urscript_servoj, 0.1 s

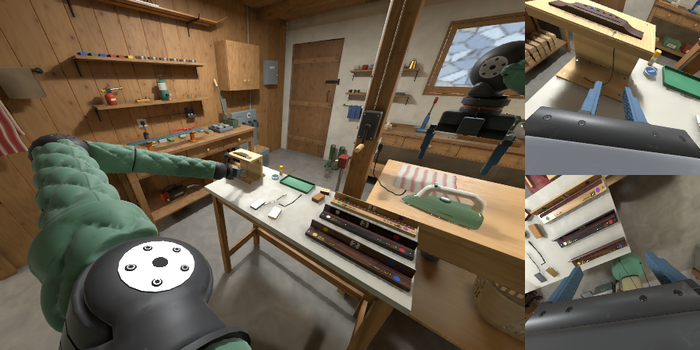R joints 110 18 -89 88 -71 97 -108, 763 90 1257, 0 0 -100, 0 -100 0, 110. L joints 62 106 -86 107 8 -21 93, 606 879 961, 83 34 -44, 38 -92 0, 37. Torso joints 661. Camera 118 78 1447, 56 68 -48, 77 -64 0
servoj([1.9231, 0.3141, -1.5539, 1.5371, -1.2414, 1.7005, -1.8934]) # right
rq_move(0) # right
servoj([1.0839, 1.8512, -1.5089, 1.8668, 0.1389, -0.3735, 1.6187]) # left
rq_move(170) # left
set_torso([0.661])

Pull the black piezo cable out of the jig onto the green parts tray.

servoj([1.9231, 0.3150, -1.5540, 1.5405, -1.2421, 1.6990, -1.8912]) # right
servoj([1.1405, 1.8317, -1.5661, 1.8488, 0.0461, -0.3857, 1.6930]) # left
set_torso([0.663])
